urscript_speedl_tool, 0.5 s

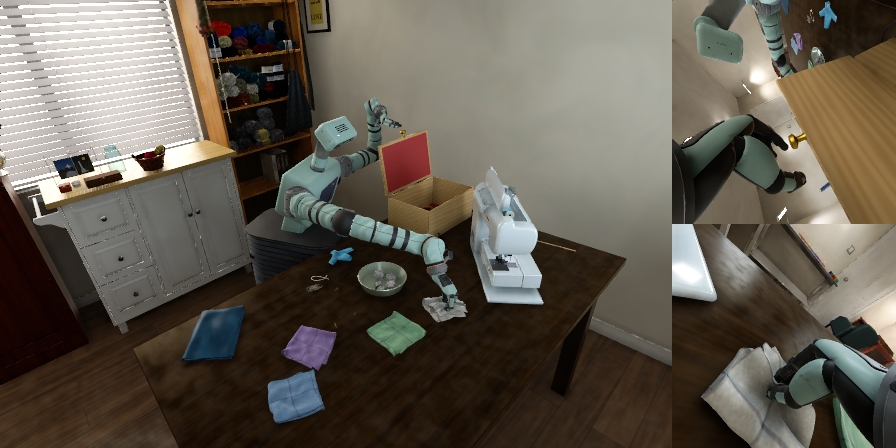R 297 831 938, 0 100 0, 33 0 -94, 2, tips 13 27 105, 18 40 105, 3 42 105. L 254 432 1745, 82 36 -44, 43 11 90, 22, tips 13 -15 104, 13 -63 105, 5 -37 62. Base. Camera 845, -4 47 88, 100 8 0

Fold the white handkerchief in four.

speedl(in_tool([0.000, 0.000, -0.029, 0.00, 0.00, 0.00]), a=5) # right
rq_move(255) # right
set_thumb([0.000, 0.000, 0.000]) # right
set_index([0.000, 0.000, 0.000]) # right
set_middle([0.000, 0.000, 0.000]) # right
speedl(in_tool([0.000, 0.000, 0.001, 0.00, 0.00, 0.00]), a=5) # left
rq_move(185) # left
set_thumb([0.000, 0.000, 0.000]) # left
set_index([0.000, 0.000, 0.000]) # left
set_middle([0.000, 0.000, 0.000]) # left
set_base([0.000, 0.000, 0.000])
